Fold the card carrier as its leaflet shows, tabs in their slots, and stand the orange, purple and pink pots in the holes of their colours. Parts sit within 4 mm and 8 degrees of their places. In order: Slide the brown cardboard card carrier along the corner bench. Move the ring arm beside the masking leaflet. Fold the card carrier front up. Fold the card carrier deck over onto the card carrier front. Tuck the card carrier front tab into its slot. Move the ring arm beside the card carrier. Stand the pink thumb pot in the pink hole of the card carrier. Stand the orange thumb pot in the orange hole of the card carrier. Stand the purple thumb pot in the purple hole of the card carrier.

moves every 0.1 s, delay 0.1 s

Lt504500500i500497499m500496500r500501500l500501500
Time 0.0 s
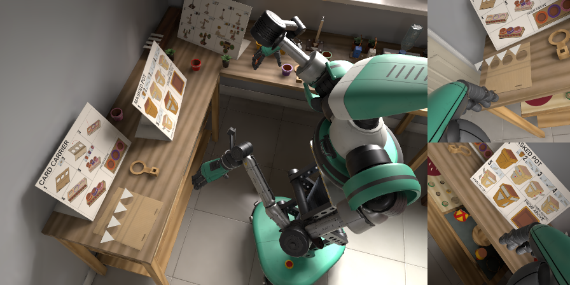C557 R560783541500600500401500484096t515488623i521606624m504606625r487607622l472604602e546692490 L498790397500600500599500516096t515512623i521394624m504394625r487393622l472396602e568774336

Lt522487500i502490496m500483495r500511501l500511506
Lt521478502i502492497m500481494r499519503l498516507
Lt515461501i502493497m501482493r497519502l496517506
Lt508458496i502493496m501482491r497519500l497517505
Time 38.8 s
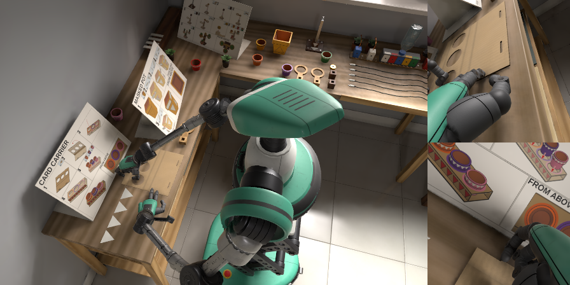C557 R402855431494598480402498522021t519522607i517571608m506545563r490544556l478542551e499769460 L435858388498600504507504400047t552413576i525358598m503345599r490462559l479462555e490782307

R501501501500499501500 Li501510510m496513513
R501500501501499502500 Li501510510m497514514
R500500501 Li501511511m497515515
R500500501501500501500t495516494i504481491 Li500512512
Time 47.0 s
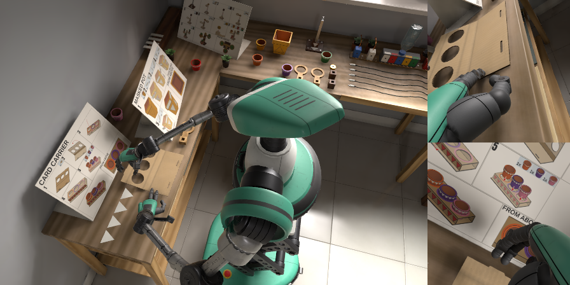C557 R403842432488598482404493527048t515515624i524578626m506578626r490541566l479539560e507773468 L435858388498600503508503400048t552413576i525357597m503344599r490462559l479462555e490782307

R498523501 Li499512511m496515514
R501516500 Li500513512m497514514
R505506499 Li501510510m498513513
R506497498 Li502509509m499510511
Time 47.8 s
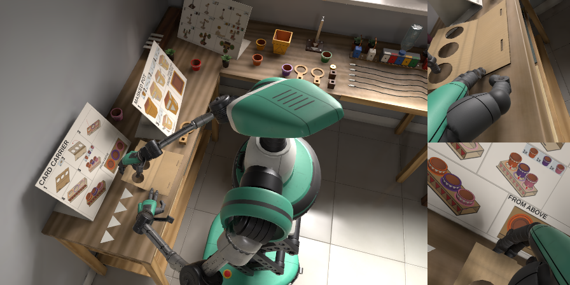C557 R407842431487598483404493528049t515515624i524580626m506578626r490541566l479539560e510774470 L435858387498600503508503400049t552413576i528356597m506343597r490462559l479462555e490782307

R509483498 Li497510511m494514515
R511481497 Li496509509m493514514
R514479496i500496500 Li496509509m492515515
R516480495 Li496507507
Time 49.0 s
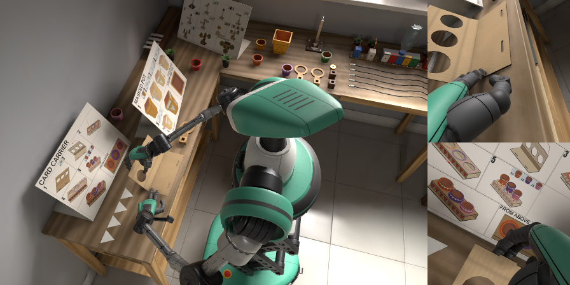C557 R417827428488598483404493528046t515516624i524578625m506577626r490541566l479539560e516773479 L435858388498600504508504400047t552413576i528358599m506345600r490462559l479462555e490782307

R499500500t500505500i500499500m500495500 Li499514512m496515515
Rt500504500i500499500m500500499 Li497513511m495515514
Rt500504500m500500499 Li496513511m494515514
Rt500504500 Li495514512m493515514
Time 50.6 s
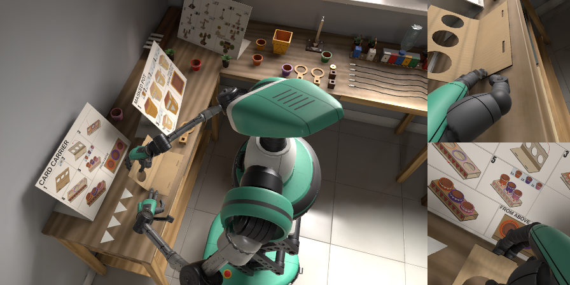C557 R417827428488598483404493528027t515535625i524579626m506577626r490541566l479539560e516773479 L434858388498600504509504400046t552413576i528359599m506345601r490462559l479462555e490782307

Rt500504500 Li494512510m492515514
Rt500504500 Li494511510m492515514
Rt500504500
Rt500504500 Li496509509
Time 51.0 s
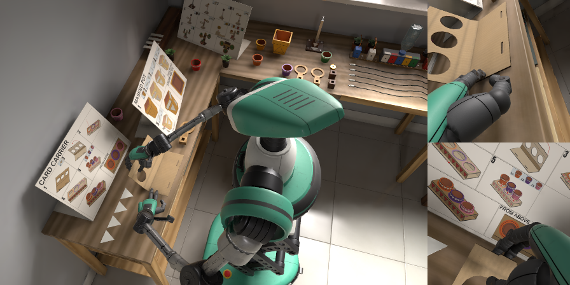C557 R418827428488598483404493528023t515540625i524579626m506577626r490541566l479539560e516773479 L435858388498600504508504400046t552413576i524359599m503346601r490462559l479462555e490782307

Rt500504498i500496499m500496499 Li499509509m497515514
Rt502516492i499489498m500490497r500500498l500501498 Li500509509m498515514
Rt504528484i498483497m500483495r500500497l501500497 Li502511510m500515514
Rt504530481i498481496m499482494r500500497l501500497 Li503513511m501515514
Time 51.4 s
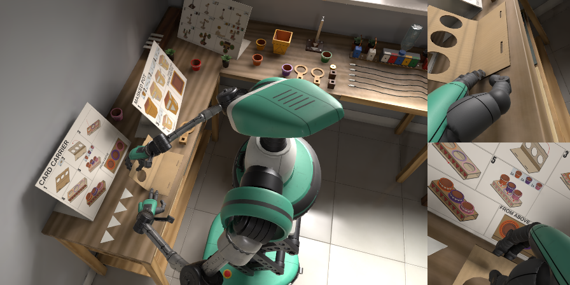C557 R417827428488598482404493528000t517557617i523570624m506568623r490541564l479539558e516773479 L435858388498600504508504400046t552413576i526358599m504346600r490462559l479462555e490782307

Rt503518488r500500497l501500497 Lm501514513
Rt503519488i499486496m499485494r500500497 Li501514512m500512513
Ri499485496r500500497l500500498 Li499513511m498510511
Rt503520487m500485494r500500497l500500498 Li497511510m495509510
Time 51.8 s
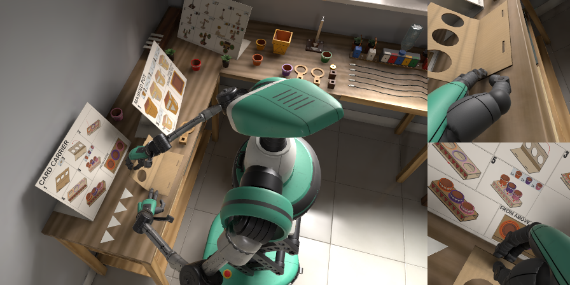C557 R417827428488598482404493528000t517558617i523569624m506568624r490540560l479539555e516773479 L434858388498600504509504400046t552413576i528359599m506345600r490462559l479462555e490782307

Ri499484496m500484494l500500498 Li495510510m493512512
Rr500501497l500501498 Li494509509m492514513
Li494510510m492515515
R498503501500500501500 Li495512511
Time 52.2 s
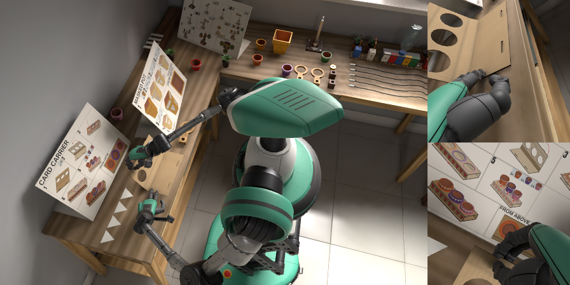C557 R417827428488598483404493528000t518558618i523569625m506568624r490541557l479540552e516773479 L435858388498600504508504400047t552413576i525358599m503345600r490462559l479462555e490782307

R496506501501501504500t502521487i498484495m499483493r499501499l500501499 Li497513512
R493510501502502508500 Li499512511m497514514
R491514502503503512500 Li501512511m499513513
R490517502504503514500r500501499l500501499e507512491 Li503511510m500512512
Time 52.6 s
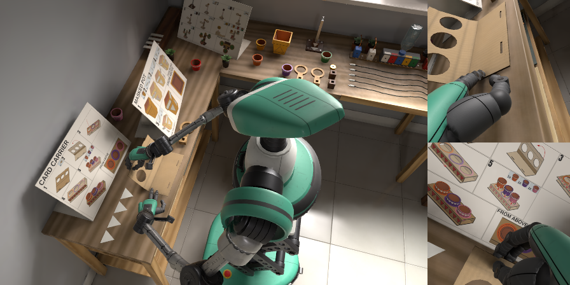C557 R415830428477596485406482530000t517559618i523570625m505569625r490542557l478541551e518776477 L435858388498600504508504400047t552413576i525358599m503345600r490462559l479462555e490782307

R490519502505503515500 Li503511510m501512512
R490521501505503516500t502519487i499481494r500501499 Li503511510m501512512
R492522501504503517500 Li501512510m499513513
R493522501504503517500 Li499512511m497514514
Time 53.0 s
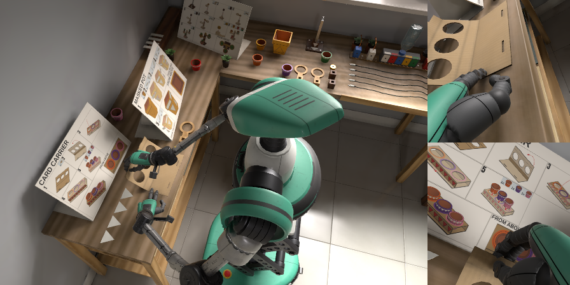C557 R410837430456590493414460533000t517559618i523571625m505569625r490543556l478542551e521782471 L434858388498600504509504400047t552413576i528358599m506345600r490462559l479462555e490782307

R494523500504503516500 Li497513512m495515515
R495524499504503515500i498481494m500481491 Li495512511m494515514
R497524499504502513500 Li494513511m493515514
R499525498503501511500 Li494514512m493515514
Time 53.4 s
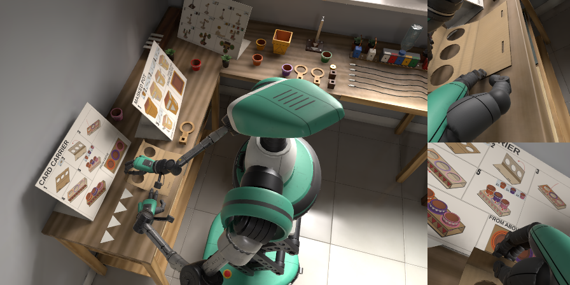C557 R408845430439579501426442534000t517559618i523570625m506569625r490543556l478542551e522787461 L435857388498600504508504400046t552413576i526359600m504346601r490462559l479462555e490782307

R502524497502501508500
R506523496501500505500 Li497512510m495514513
R509520495501500503500t502517488m499479490 Li499511510m497513513
R511516494t503516489 Li500510510m498512513
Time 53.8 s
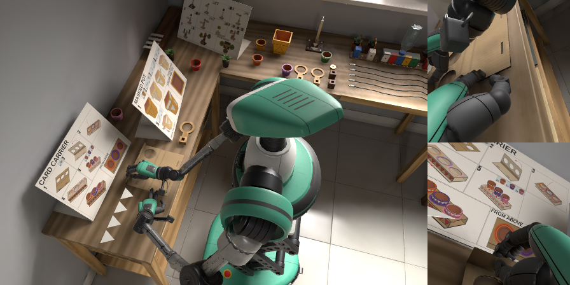C557 R409853430431573504433434533000t516561617i523570625m505571625r490543556l478542551e520788454 L435858388498600504507504400046t552413576i525359600m504346601r490462559l479462555e490782307

Rt503515490 Li501509509m499512512
R508509494t504518487i498482495m500480492 Li501510510m499514514
R506509495 Li501512511m499512513
Li500511510m498513513
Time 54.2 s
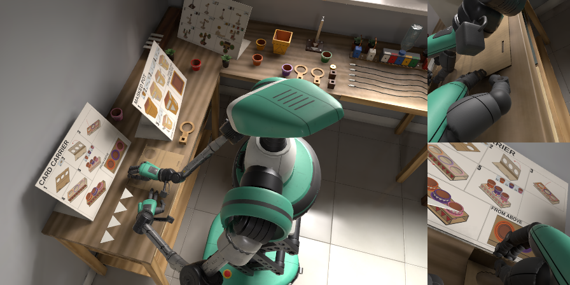C557 R410853430431572505433434533000t516562617i523571625m506572625r490543556l478542551e520788454 L434858388498600504508504400047t552413576i528358599m506345600r490462559l479462555e490782307

Li499509508m496512512
R505505495 Li497509508m494510510
R503496496 Li496510509m493511510
R502486496499499498500 Li495513511m492512512
R505474495e512500519 Li495513511m492515514
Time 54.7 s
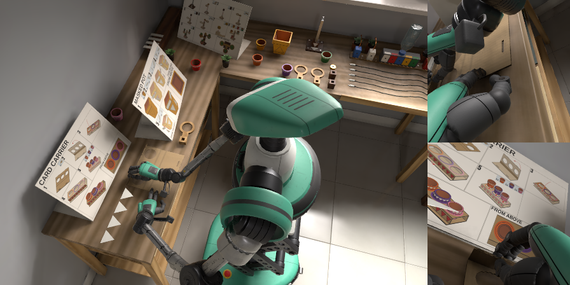C557 R409850430432573504432435533000t516562617i523571625m506572625r490543556l478542551e522788456 L435858388498600504508504400047t552413576i526358598m504345599r490462559l479462555e490782307

R510469494500499500500e515500521 Li495511511m492513513
R518468492500500502500e520501520 Li497508508m494512512
R525469490500500503500 Li499507507m496511511
R531475487501500503500 Li501509509m498510511
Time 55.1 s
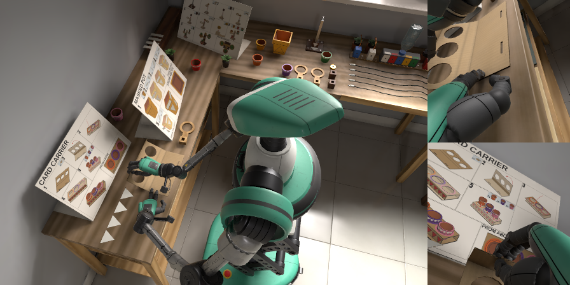C557 R414837429430571505434433533000t516562617i523571625m506572625r490543556l478542551e529788465 L435858388498600504507504400047t552413576i524358598m502345599r490462559l479462555e490782307

R535483486501501504500 Li503509509m500509510
R540489485501501505500 Li504509509m500508510
R544494484501500505500 Li503510510m500509511
R543502484501500504500t504520486i499483495e523503504 Lm499511512
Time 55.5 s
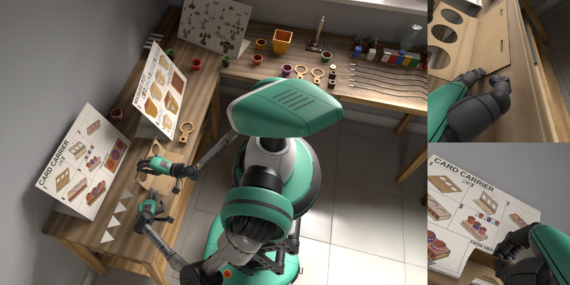C557 R429828424425566507440427533000t516560617i523571625m506573625r490543556l478542551e540790469 L435858387498600503508503400048t552413576i528357597m506343598r490462559l479462555e490782307

R538509486500500503500e518502501 Li500511512m497514515
R526510490500500501500 Li498513512m495514514
R511508494499500498500t505522484 Li496514513m493515515
R491503501498499494500 Li495511510m492515514
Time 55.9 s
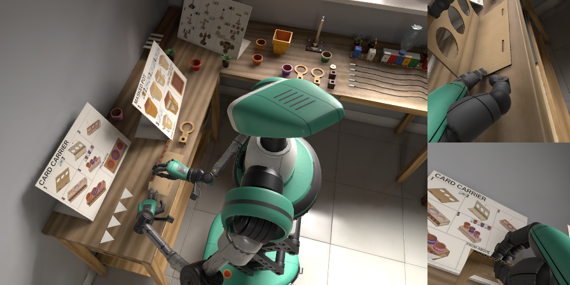C557 R443829420422562509444424532000t515559618i523570625m506572625r490543556l478542551e546790469 L435858388498600503509503400047t552413576i527358599m505345600r490462559l479462555e490782307

R475500506497498489500 Li496512511m493515514
R463500510496497485500 Lm494515514
R459503512496496483500 Li499513511m496515514
R461507511495496483500e475492506 Li501512511m498514514
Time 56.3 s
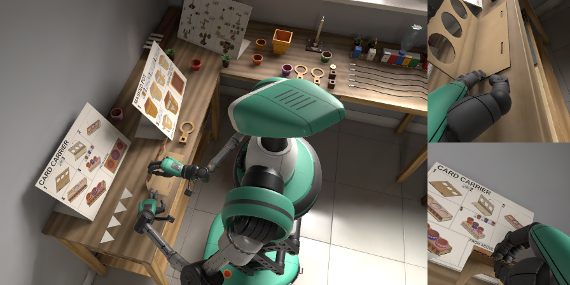C557 R433827423431572505433433533000t516560618i524570625m506572625r490543556l478542551e540788471 L435857388498600504508504400046t552413576i524359600m502346601r490462559l479462555e490782307

R467510509495496484500 Li502512511m500514514
R476510506496497487500 Li503513511m501514513
R485508503497498491500 Li502512510m500515514
R493505501 Lm499515514
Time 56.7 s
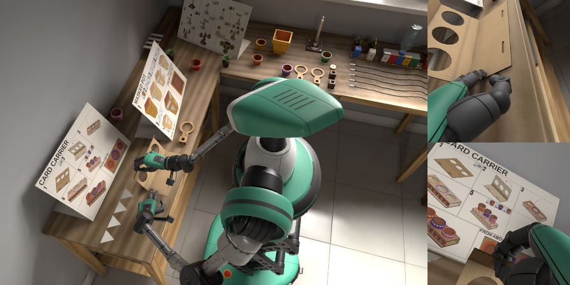C557 R421829427446584497420450533000t516561617i524570625m506571625r490543556l478542551e532786472 L434857388498600504508504400046t552413576i528359600m506346601r490462559l479462555e490782307

Li498512510m497514513
Rt505521484m500481493 Li497511510m495513513
Li495509509m494512512
R498501500500500500500 Li494508508m493511512
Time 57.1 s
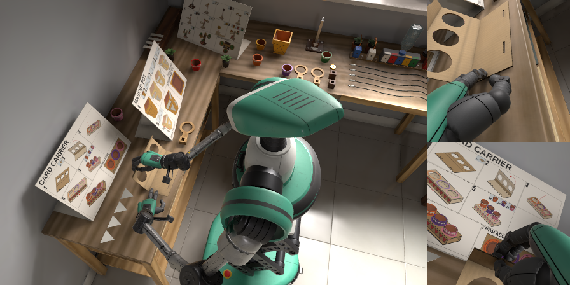C557 R420829427447584497420450533000t517561617i524570625m507571625r490543556l478542551e531786472 L435857388498600504508504400046t552413576i527359600m505346601r490462559l479462555e490782307

Lm493512512
Li495511510m494514514
Li497513512m495513513
R498501501500500500500 Li499514512m497513513
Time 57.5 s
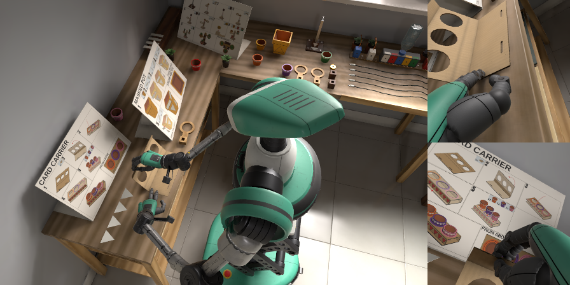C557 R420829427446584497420450533000t517561617i524570625m507571625r490543556l478542551e532786472 L435858388498600504508504400047t552413576i524358599m502345600r490462559l479462555e490782307

Li501514513m499513513
Li502514512m500513512
Li502514512m501513512
Rt503518487i498486496m499485494 Li502513512m500514514
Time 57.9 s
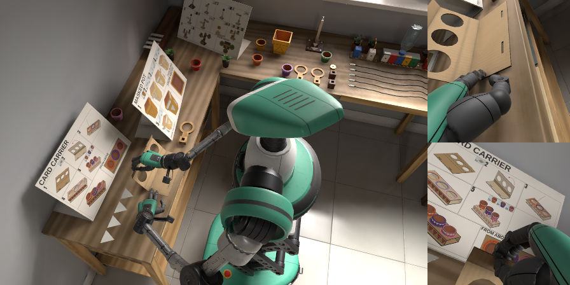C557 R420829427446584498420449533000t517561617i524570625m507570625r490543556l478542551e532786472 L435857388498600504508504400046t552413576i527359600m505346601r490462559l479462555e490782307

R499501500t501508495i499494499m499493498 Li500514512m499512512
Rt500499500i500501500m500500501 Li499514512m497511512
Rt500499500m500501500 Li497512510m496512512
Rt500498500i500501500m500501499 Li496512510m494512512
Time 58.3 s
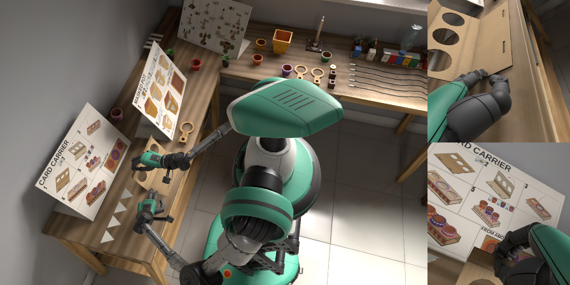C557 R420829427446584497420450533000t517560617i524572625m507572626r490543556l478542551e532786472 L434857388498600504509504400046t552413576i528359600m506346601r490462559l479462555e490782307

Rt500498500i500501500m500501499 Li494512511m493513513
Rt500494501i500504500m500504500 Lm493514513
Rt499472506i500511500m500510500r500499502l500499501 Li495512511m494515514
Rt498464506i500513500m500512500r500498506l501498505 Li497513511
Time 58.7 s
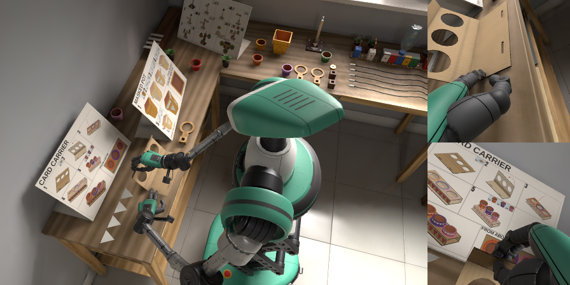C557 R420829427446584497420450533006t517555618i524576625m507576625r490543556l478542551e532786472 L435858388498600504508504400046t552413576i525359600m503346601r490462559l479462555e490782307

Rt498469505i500508500r500499504l500499504 Li499512511m497515514
Rt499483502i500501500r500499506l501499506 Li500512510m499515514
Rt500492501i500497500m499501500r500499505 Li502513511m501515514
R498501501500500499500i500496500r500499505l501499504 Li503512511m501514514
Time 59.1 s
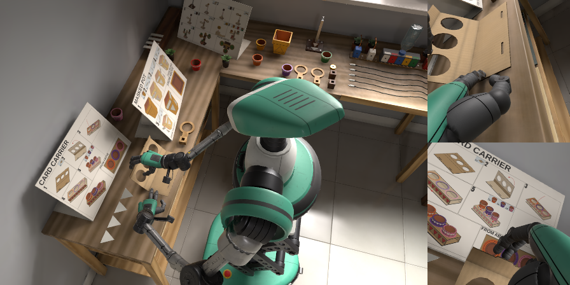C557 R420829427446584497420450533051t515519625i524584625m507586625r490540564l479540558e532786472 L435857388498600504508504400045t552413576i526359600m504346601r490462559l479462555e490782307

R498495501499499497500t500498500i500496500r500500502 Lm501514513
R498487502498499494500i500496500r500500501 Li501513511
R496483504498499493500i500496500m500499500 Li499512511m498514514
R494482505498498493500i500497500m500497500 Li497511510m496513513
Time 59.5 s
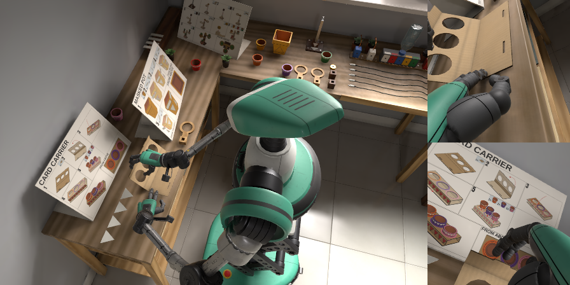C557 R420825427450587495417455533051t515517625i524580625m506586625r490540566l479539559e530784475 L434857388498600504509504400045t552413576i528359600m506346601r490462559l479462555e490782307

R492484508497498491500m500496500 Li495511509m494513512
R489487510497498488500m500496500 Li494510509m493514513
R482494513497497486500m500496500 Li494511509m492514513
R474499517496497486500m500496500e473482505 Li495512510m493513512
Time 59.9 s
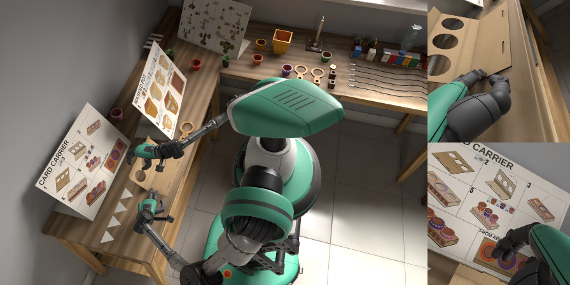C557 R416819431466593490410470532047t515517625i524578625m506581625r490540566l479539560e524778478 L435858388498600504508504400046t552413576i525359599m503346600r490462559l479462555e490782307

R469503518496497486500m500496500e470481501 Li497512511m495512512
R468506519496497486500e469481496 Li499510509m498511511
R473510515496498488500 Li502509509m500509511
R481516511497498491500 Li503509509m502509510
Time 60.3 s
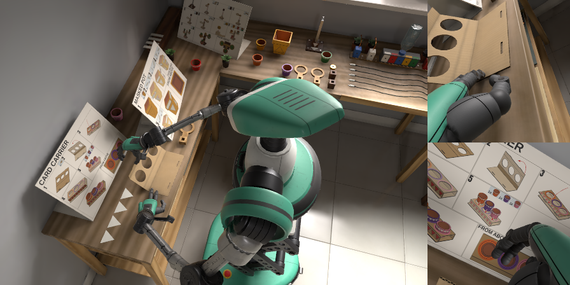C557 R406821437483597484405488529046t515517625i524578625m506578625r490540566l479539560e512771477 L435858388498600504508504400047t552413576i525358599m503345600r490462559l479462555e490782307

R490526506498498493500 Li504509509m502512513
R495534503498499494500 Li502510510m501507508
R498532501499500496500 Li500511511m499501501
R499525500500500497500t500499500 Li497512512m496496495
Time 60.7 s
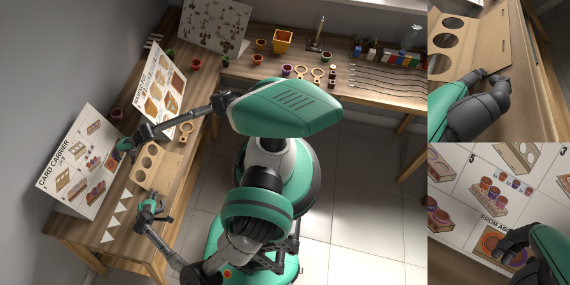C557 R402832439493598480404499527043t515519624i524578625m506578625r490540566l479539560e507771471 L434858388498600504509504400047t552413576i529358599m507344600r490462559l479462555e490782307

R501517500t500497500 Li495513512m494495492
Rt500494500 Li494510510m492495492
R502505500500500500500t500492500 Li494508509m493496492
Rt499490501 Li494510510m497496493
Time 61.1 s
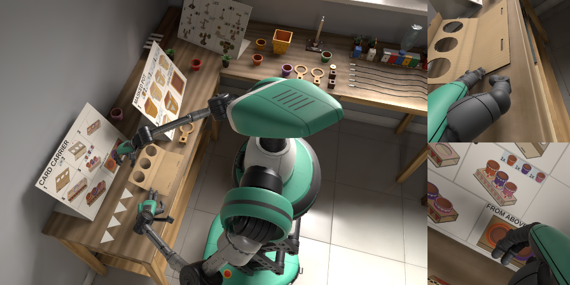C557 R402836439495598480404500527040t515523624i524578625m506578625r490540566l479539560e507771470 L435859387499600502508503400051t552413576i527354595m500340592r490462559l479462555e490782307

R501504499t499489501 Li494512513m503502503
Rt499488501 Li495513514m505504507
R498505500499500498500t499487501 Li497513514m505507510
R493506502499499496500t499486501 Li498513514m506511514
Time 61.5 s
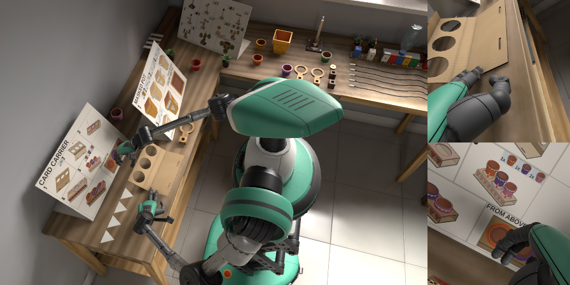C557 R402836439496598480404501527041t515521624i524578625m506578625r490540566l479539560e506771470 L435859387499600502508502400051t552413576i526354594m501340593r490462559l479462555e490782307

R492507503499499495500t499485501 Li499513514m509514516
R493507502499499495500 Li498513514m510514516
R495508502499499495500t499490500 Li497514513m509515515
R497508501499499495500 Li495511511m508515515
